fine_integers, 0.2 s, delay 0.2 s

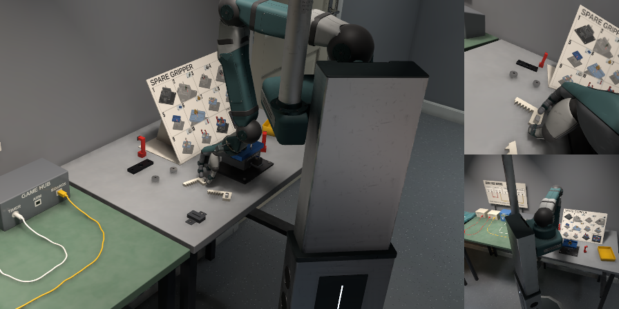R 304 319 25, -14 24 -96, 88 47 -1, 15, tips 15 26 125, 15 67 125, 7 43 74. Base. Camera -1306 515 1017, 86 -15 -49, -14 -99 6
30385,31943,2477,-14908,-24712,-2006,1459,1526,2583,12466,1494,6745,12533,670,4338,7418,0,0,0

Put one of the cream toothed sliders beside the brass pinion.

30334,31947,2372,-14898,-24703,-1991,639,1526,3183,12466,1499,6254,12536,665,4346,7437,-4,0,2
